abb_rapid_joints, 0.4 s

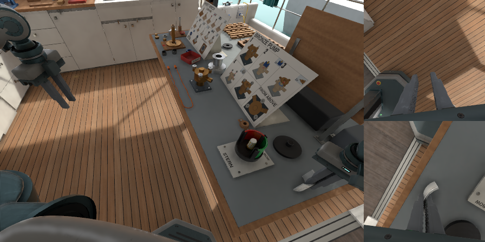R joints 98 67 -113 133 -98 77 -82, 432 -338 45, 0 0 -100, 54 84 0, 6. L joints 65 92 -54 116 96 -100 -55, 407 556 189, 0 0 -100, 99 17 0, 29. Torso joints 657. Base. Camera 129 23 578, 62 20 -76, 31 -95 0
T_ROB_R: MoveAbsJ [98.2,67.0,-112.7,132.7,-98.3,76.6,-81.5], vmax, fine, tool0;
T_ROB_R: g_MoveTo 5.6;
T_ROB_L: MoveAbsJ [65.3,92.2,-53.5,116.3,96.2,-99.6,-55.2], vmax, fine, tool0;
T_ROB_L: g_MoveTo 28.6;
Set_torso [656.7];
Set_base [0.0,0.0,0.0];

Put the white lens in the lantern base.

T_ROB_R: MoveAbsJ [101.8,67.6,-110.3,133.5,-93.4,80.1,-81.9], vmax, fine, tool0;
T_ROB_R: g_MoveTo 0.0;
